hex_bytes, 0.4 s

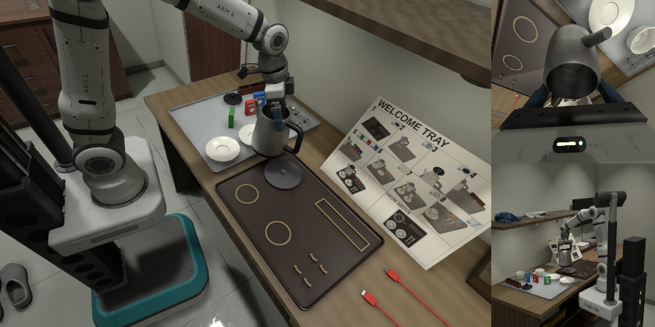R 132 457 585, 28 96 -6, 18 1 98, 93. Base. Camera 682, 4 76 65, 100 -6 0

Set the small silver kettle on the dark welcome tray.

63C62BABA8CC810A9F482800800800
